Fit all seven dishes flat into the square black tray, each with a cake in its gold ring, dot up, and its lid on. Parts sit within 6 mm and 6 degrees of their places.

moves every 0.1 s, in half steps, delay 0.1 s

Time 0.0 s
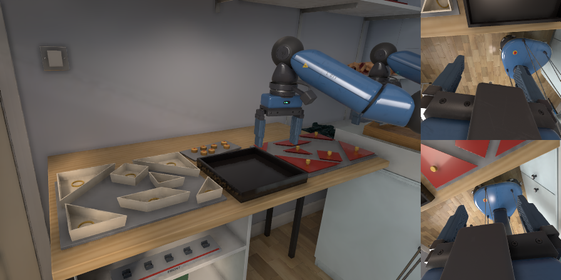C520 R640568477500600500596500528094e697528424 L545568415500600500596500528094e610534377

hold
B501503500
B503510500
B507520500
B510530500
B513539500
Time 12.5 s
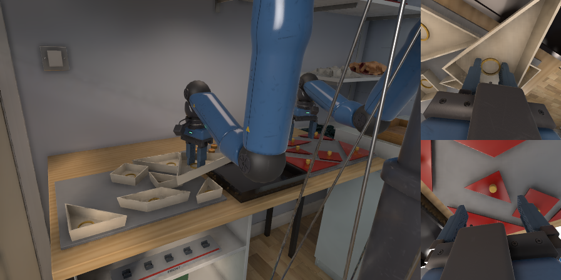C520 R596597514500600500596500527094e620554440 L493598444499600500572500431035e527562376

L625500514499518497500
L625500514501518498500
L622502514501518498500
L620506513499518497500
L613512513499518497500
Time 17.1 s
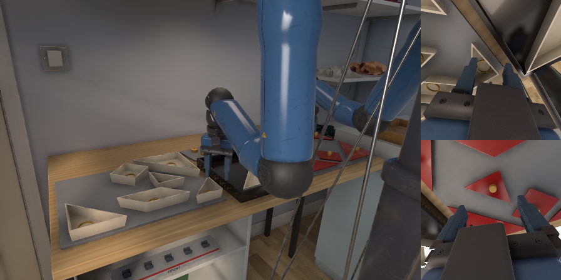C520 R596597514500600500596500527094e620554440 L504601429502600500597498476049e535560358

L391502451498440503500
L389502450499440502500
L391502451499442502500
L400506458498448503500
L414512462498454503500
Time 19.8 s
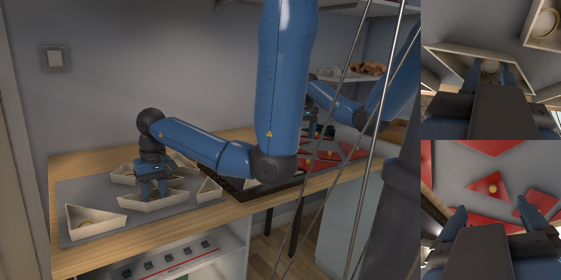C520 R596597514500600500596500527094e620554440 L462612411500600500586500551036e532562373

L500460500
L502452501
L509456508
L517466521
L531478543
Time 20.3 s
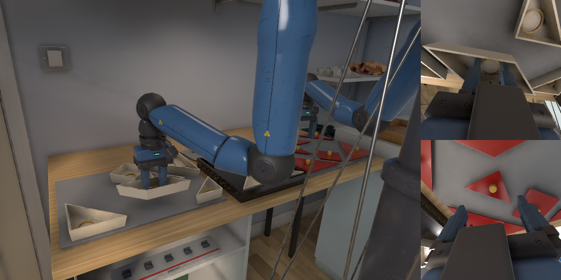C520 R596597514500600500596500527094e620554440 L463602411499600500586501551036e531562373

L547486562
L560494578
L569498590
L571500593
L573500592
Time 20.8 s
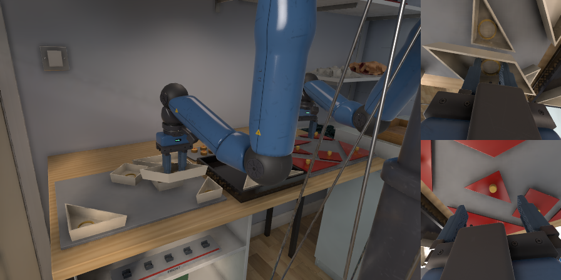C520 R596597514500600500596500527094e620554440 L477599429499600499586501551036e529562374

L573500592
L571500593
L571500593
L573500595
L573500595
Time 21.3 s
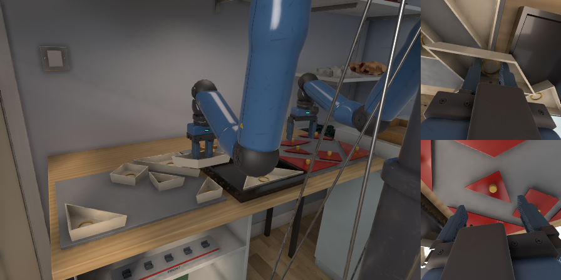C520 R596597514500600500596500527094e620554440 L496599455499600499586501551036e525562383

L570504592
L564510583
L555514572
L538514551
L523512530
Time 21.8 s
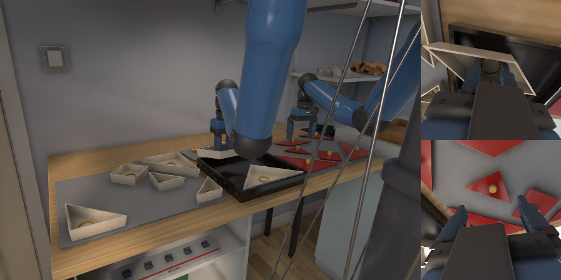C520 R596597514500600500596500527094e620554440 L515601478499600499586501550036e525558401

L510506514
hold
hold
L501510498
L501522498502502501500
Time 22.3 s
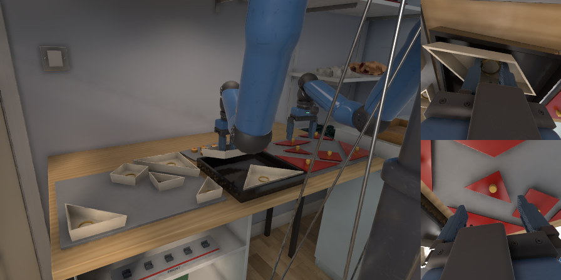C520 R596597514500600500596500527094e620554440 L518603482500600500586501551036e525558404

L500530500
L500530500
L500526500
L500520500501500498500
L500510500
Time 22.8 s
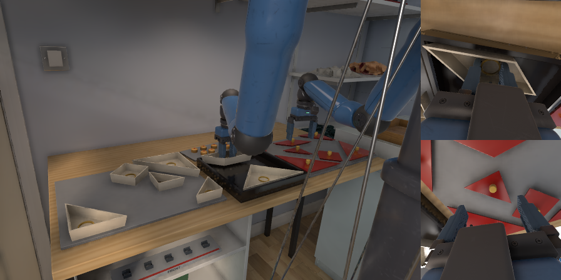C520 R596597514500600500596500527094e620554440 L518610482499600500587501550036e525558403

L500504500500500500510
L500502500500500500507
hold
hold
hold
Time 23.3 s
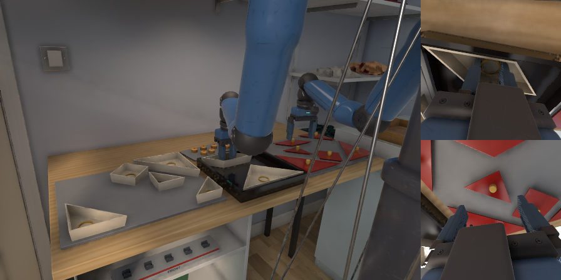C520 R596597514500600500596500527094e620554440 L518612482499600500587500550036e525558403

hold
hold
hold
L501490498
L501476498
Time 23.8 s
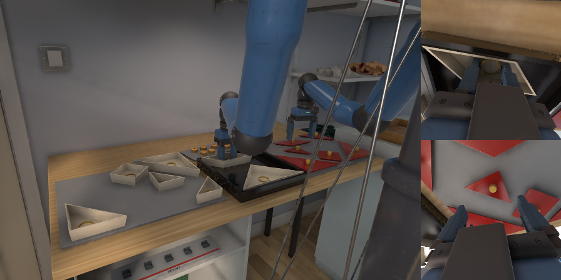C520 R596597514500600500596500527094e620554440 L518612482500600500587500550043e525558403

L500464500
L497458501
L487466498500494500500
L472480495500488500509
L445490491500476500500
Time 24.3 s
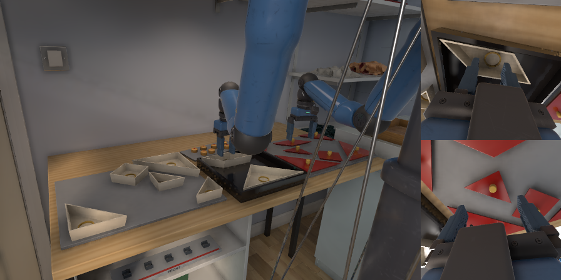C520 R596597514500600500596500527094e620554440 L516603482500600501585500552043e525558403

L420494486500464500500
L399496481498456499500
L387498480498452499500
L383500479499450502500
L386504479499450502500
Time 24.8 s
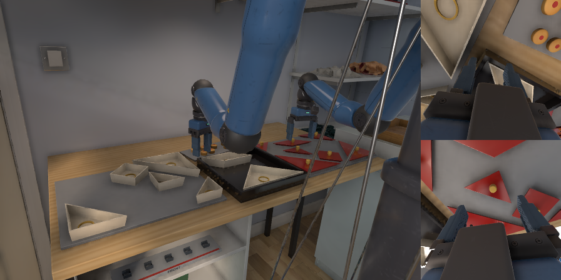C520 R596597514500600500596500527094e620554440 L490602478501600500559500580052e518557403

L396508481499454502500
L409510483499460502500
L435510489502472501500
L461508493502484501500
L485504497499492502500
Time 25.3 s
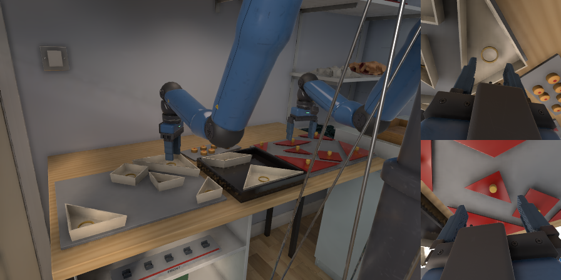C520 R596597514500600500596500527094e620554440 L467604473501600500529500596052e509555406

L497500501
hold
hold
L501508498
L501518498502500501500
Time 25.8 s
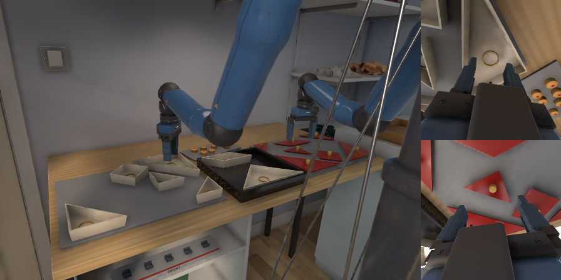C520 R596597514500600500596500527094e620554440 L465605473500600499525501597052e508554406

L501526498
L501526498
L500522500
L500518500501500498472
L500510500
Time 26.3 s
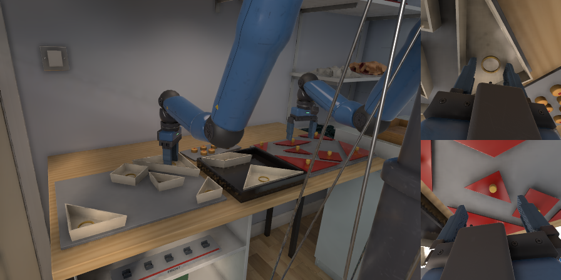C520 R596597514500600500596500527094e620554440 L466611473500600500525500597052e509555405

L500504500500500500500
hold
hold
hold
hold
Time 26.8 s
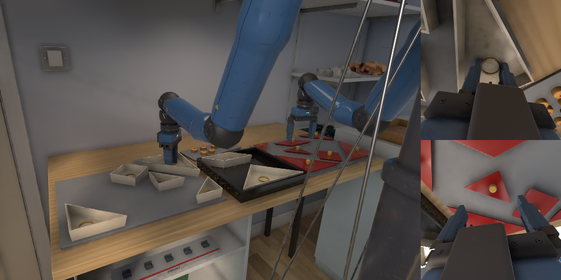C520 R596597514500600500596500527094e620554440 L466612473500600500525500597035e509555406

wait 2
L500486500
L500470500
L500458500
L501450498
L513456495500506500500
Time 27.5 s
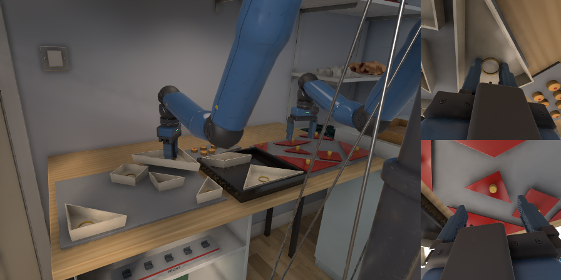C520 R596597514500600500596500527094e620554440 L466607473500600500525500597035e509555406

L531468490500514500500
L560480481500524500500
L588488471498534499500
L607494465498544499500
L617498462500548500500
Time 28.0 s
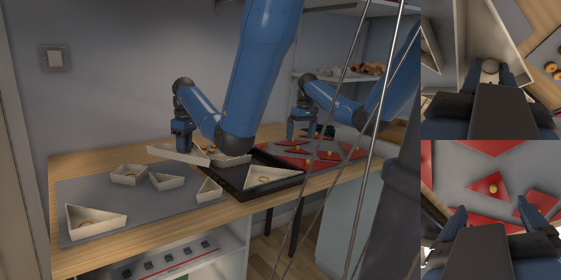C520 R596597514500600500596500527094e620554440 L481599468500600500546500589035e515558400

L622500461500550500500
L621504460498550499500
L610512464498546499500
L597518470499540497500
L569516477499528497500
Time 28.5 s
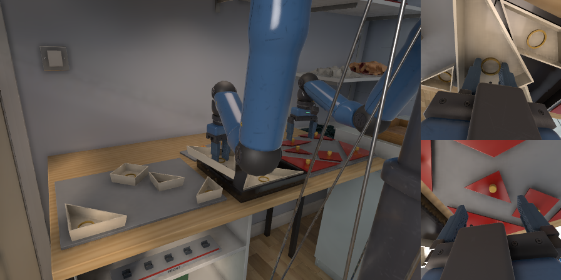C520 R596597514500600500596500527094e620554440 L513601458499600500580500560035e526562383

L542512485498516499500
L522506493500508500500
hold
hold
hold
L499510502
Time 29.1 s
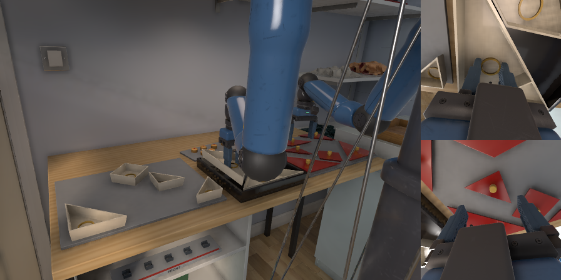C520 R596597514500600500596500527094e620554440 L521603455500600500586500550035e528562378

L499522502
L500528500
L500530500
L501526498
L501518498
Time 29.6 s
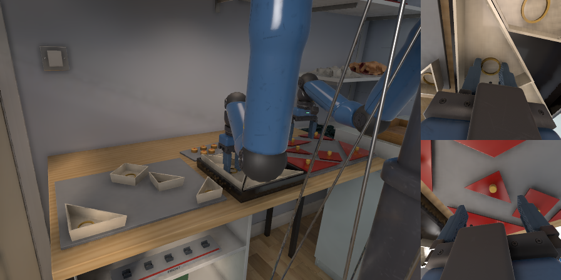C520 R596597514500600500596500527094e620554440 L521609456500600500586500550035e528562377

L500510500
L500506500501500498510
L500502500501500498508
hold
hold
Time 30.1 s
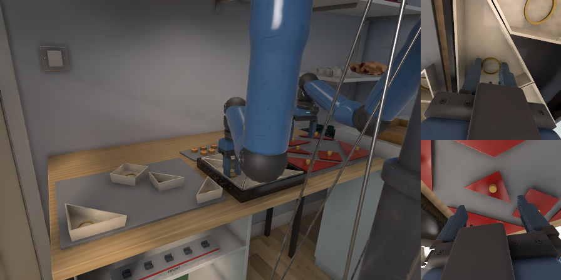C520 R596597514500600500596500527094e620554440 L521612456501600500586499550035e528562376

hold
hold
hold
hold
L499490497
L499476497
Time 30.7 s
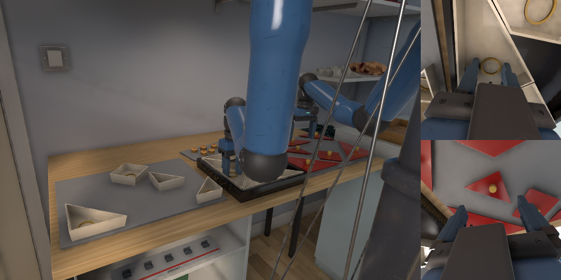C520 R596597514500600500596500527094e620554440 L521612456500600500586499550043e528562376

L500464500
L499458502
L488466496
L472476491500500500474
L447486482501500498500
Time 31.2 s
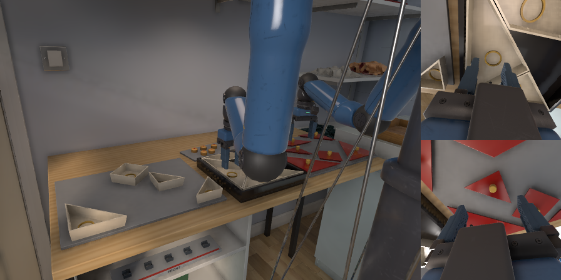C520 R596597514500600500596500527094e620554440 L519603455501600501586499550043e528562377

L423492474
L404496467502500497500
L393500465502500497500
L388502461502500497500
L388500461501500496500
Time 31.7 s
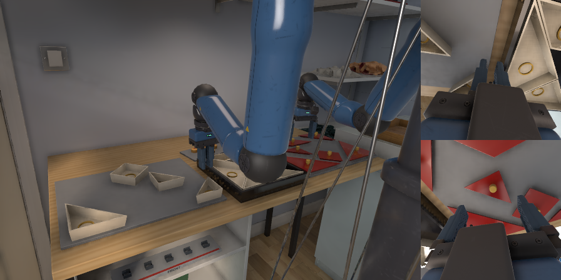C520 R596597514500600500596500527094e620554440 L495601447504600503586495550017e528562376

L387500463
L387504463501500498500
L397508465501500498500
L411510470501500498500
L437510478
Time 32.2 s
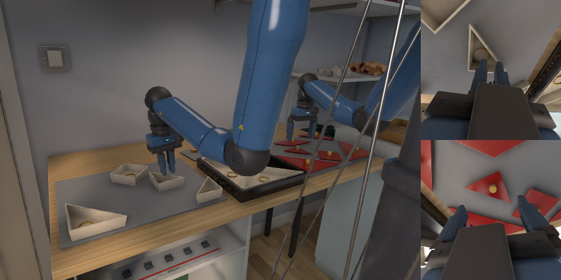C520 R596597514500600500596500527094e620554440 L466602437509600504586490550017e520562382

L462508488500500500500
L482504495
hold
hold
hold
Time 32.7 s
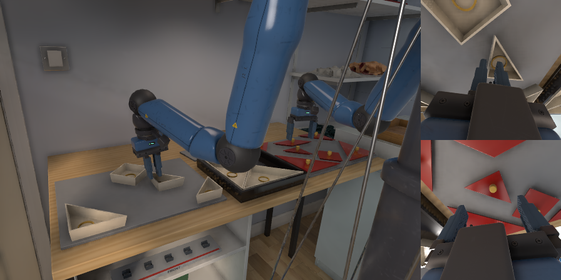C520 R596597514500600500596500527094e620554440 L458604435509599505586490550017e516561385

L500508500
L501514498
L501518498
L500520500
L500518500
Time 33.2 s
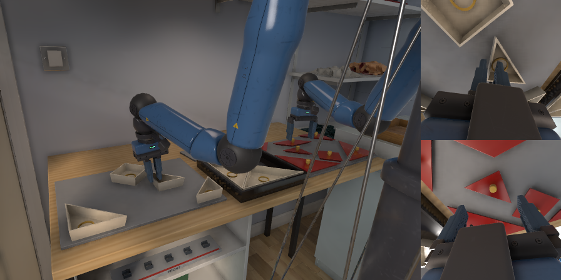C520 R596597514500600500596500527094e620554440 L458607434509599505586490550017e516561384

L500514500502500501483
L500508500
hold
L500500500
hold
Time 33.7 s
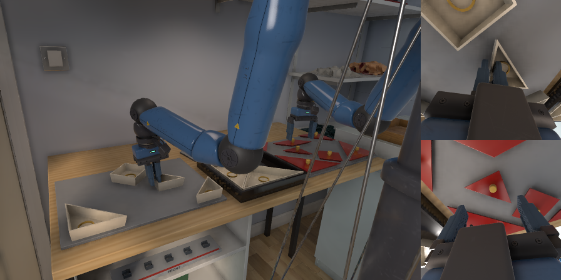C520 R596597514500600500596500527094e620554440 L458610435508599505586490550004e517561384

hold
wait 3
L500488500
L500472500
L500458500
L503454499
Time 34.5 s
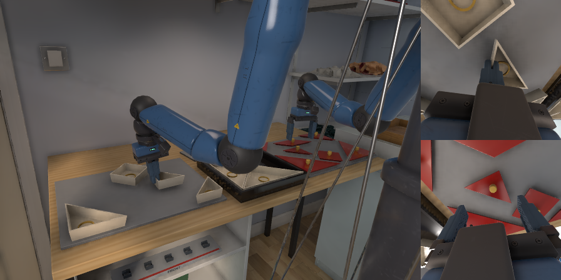C520 R596597514500600500596500527094e620554440 L458607435508600505586490550002e517561384

L515464503498502499500
L530476509498506499500
L556486517500512500500
L581492527500518500500
L602496532500522500500
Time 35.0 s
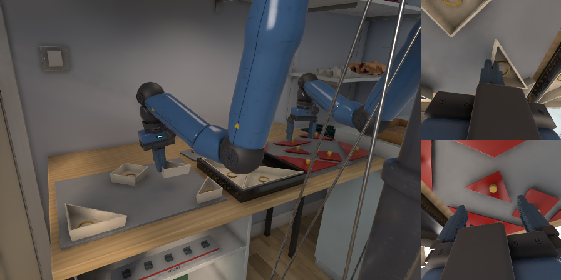C520 R596597514500600500596500527094e620554440 L463599436508600504587490547002e519561383

L614498536501524498500
L617498535501526498500
L616500537501526498500
L617500538499526497500
L617500538499526497500
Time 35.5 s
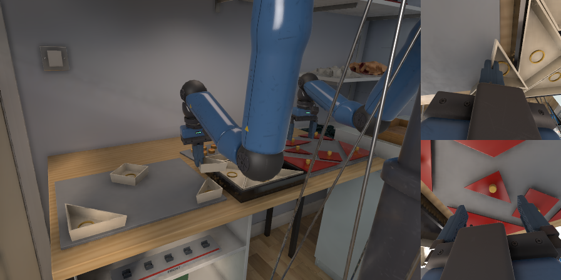C520 R596597514500600500596500527094e620554440 L492598445508600502596491527002e527562377

L617500538501526498500
L617500538502526497500
L619498539502524497500
L619498539499524497500
L617500538499526497500
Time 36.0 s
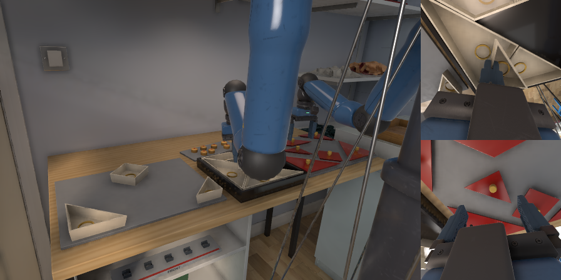C520 R596597514500600500596500527094e620554440 L528598456509600500600491501002e528562380

L616502537501526498500
L607506535501524498500
L593508531499520497500
L567508522499514497500
L541506514501508498500
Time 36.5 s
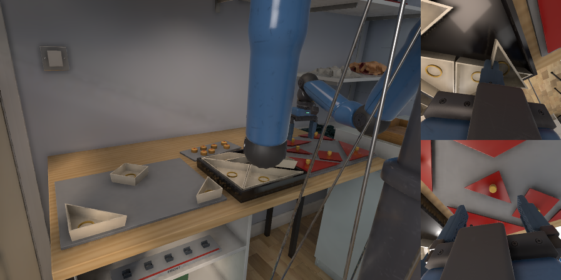C520 R596597514500600500596500527094e620554440 L557600466509600497597491479002e532561392

L517504507501504498500
L503500502
hold
hold
L501510498
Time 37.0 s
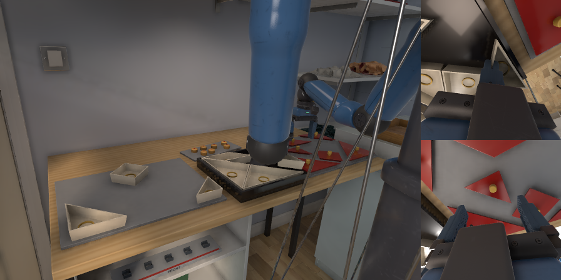C520 R596597514500600500596500527094e620554440 L563601467510599497596490474002e534560394

L503520499
L500528500
L500530500
L500526500
L500518500
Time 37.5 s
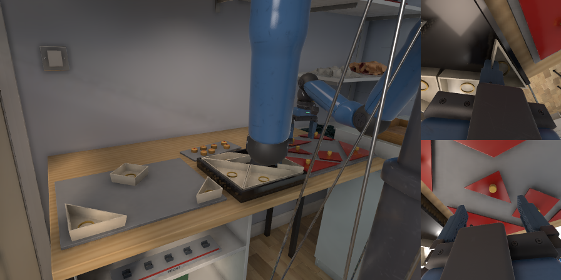C520 R596597514500600500596500527094e620554440 L563606467510599497596490475002e534560393

L500510500
L501504498502500501512
hold
L500500500500500500500
hold
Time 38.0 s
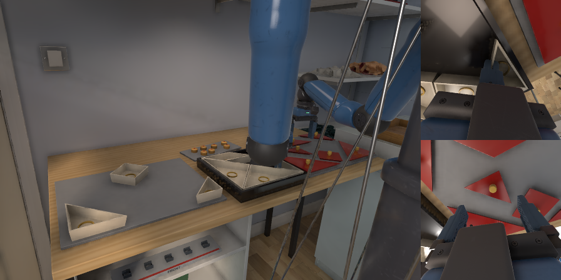C520 R596597514500600500596500527094e620554440 L563609467509600498596491474002e533560393

hold
hold
hold
hold
L501476498
L499456497
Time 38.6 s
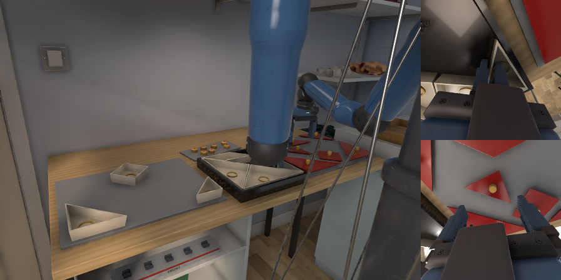C520 R596597514500600500596500527094e620554440 L563609467509600498596490475014e533560393

L489462492499496502500
L474478485498490503503
L452490467497480505500
L429494451497472508500
L410496440497466508500
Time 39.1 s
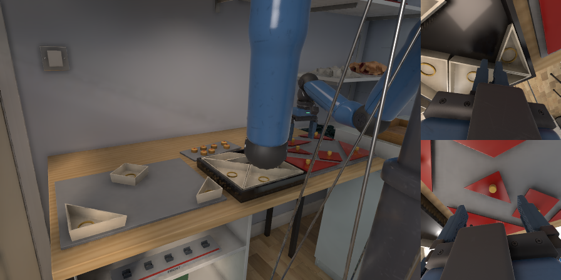C520 R596597515500600500596500527094e620554440 L555601462507600497599493485016e532561390

L400498433496462509500
L400500430496460512500
L400502430498460513500
L397502431499458512500
L399504432499460512500
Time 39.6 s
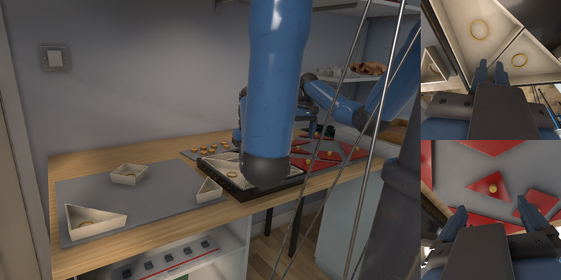C520 R596597514500600500596500527094e620554440 L531601446500600496598501518017e528562370

L407508438499464512500
L420512447499468512500
L443510463500478510500
L466508476500486507500
L484506489
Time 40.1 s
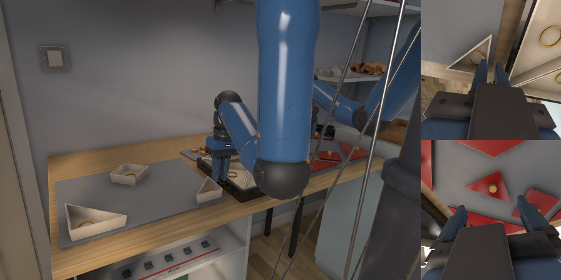C520 R596597514500600500596500527094e620554440 L508603430493600495587509548017e533560357

hold
L499500502
hold
hold
hold
L500506500
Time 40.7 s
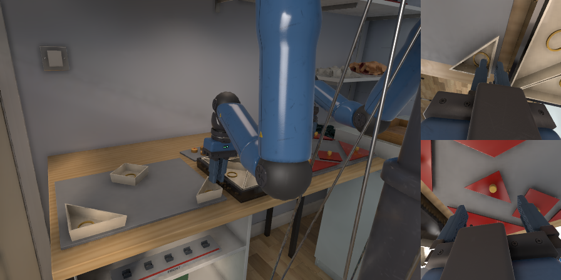C520 R596597514500600500596500527094e620554440 L506604429491599495586510550017e533560357

L500514500
L498520499
L498520499
L500518500
L500512500501500498483
